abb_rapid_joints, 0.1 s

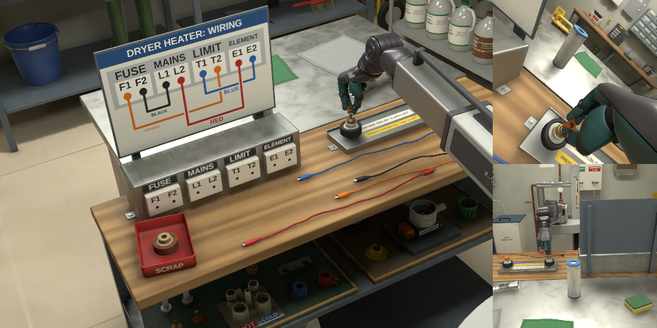R joints 3 99 183 5 -63 -8, 812 -14 110, -1 1 -100, 100 7 -1, 12, tips 15 33 122, 23 60 122, 7 62 123, -8 29 64, -17 31 56. Torso joints 539. Base. Camera -478 804 1000, 77 -30 -57, -42 -90 -9
MoveAbsJ [3.3,98.8,182.7,5.2,-62.6,-7.8], vmax, fine, tool0;
g_MoveTo 12.4;
Set_thumb [15.3,33.3,121.7];
Set_index [23.4,59.8,122.3];
Set_middle [6.5,61.6,122.7];
Set_ring [-7.7,28.5,64.1];
Set_little [-16.9,30.9,56.2];
Set_torso [539.4];
Set_base [0.0,0.0,0.0];

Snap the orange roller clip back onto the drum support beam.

MoveAbsJ [3.2,98.6,181.7,4.4,-62.3,-6.4], vmax, fine, tool0;
g_MoveTo 0.0;
Set_thumb [16.4,42.6,118.8];
Set_index [22.4,55.4,121.4];
Set_middle [6.4,58.0,121.2];
Set_ring [-7.9,28.8,63.0];
Set_little [-16.4,31.0,56.8];
Set_base [0.0,0.2,0.0];
